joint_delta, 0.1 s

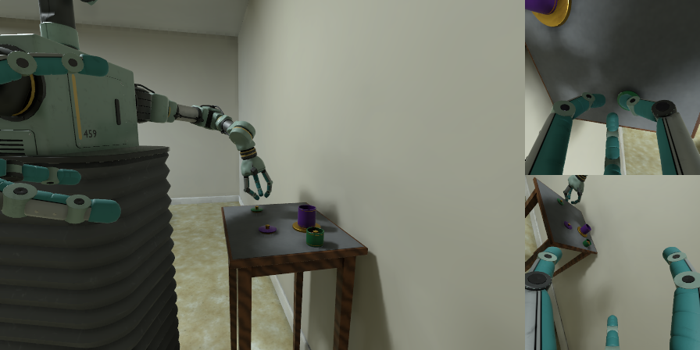R joints 57 114 -85 133 8 40 108, 322 -314 294, 60 78 -15, 75 -49 44, 142, tips 0 -82 147, 71 41 147, -71 41 147. L joints 82 72 -100 125 -145 88 -105, 425 377 76, 28 11 -95, -71 -65 -28, 23, tips 0 19 146, 17 -10 146, -17 -10 146. Torso joints 368. Camera 522 -544 314, -10 98 -17, 99 10 1

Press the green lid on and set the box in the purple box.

R500499501499500499501500 L494510497407639487378501t500500500i500500500m500500500
